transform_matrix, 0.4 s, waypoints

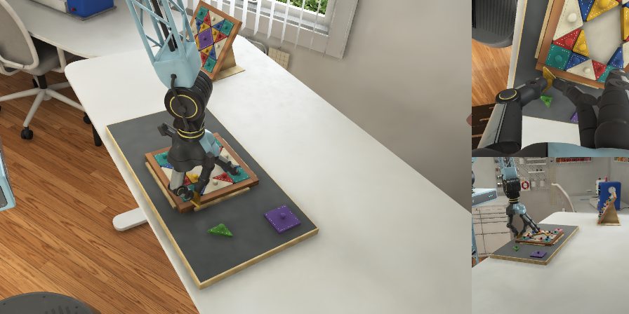R 543 -107 98, 6 2 -100, 95 31 7, 8, tips 0 -17 176, 30 113 167, 0 14 179, -30 111 168. Base. Camera 229 -751 822, 42 63 -65, 87 -49 8
matrix: -0.310 0.948 0.064 0.543 0.951 0.310 0.020 -0.107 -0.001 0.067 -0.998 0.098; gripper: 0.008; thumb: 0.000 -0.017 0.176; index: 0.030 0.113 0.167; middle: 0.000 0.014 0.179; ring: -0.030 0.111 0.168
base: 0.000 0.000 0.000

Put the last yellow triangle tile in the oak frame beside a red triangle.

matrix: -0.027 0.997 0.066 0.576 1.000 0.026 0.002 -0.083 0.001 0.066 -0.998 0.099; gripper: 0.000; thumb: 0.000 -0.013 0.175; index: 0.030 0.116 0.164; middle: 0.000 0.007 0.177; ring: -0.030 0.111 0.167
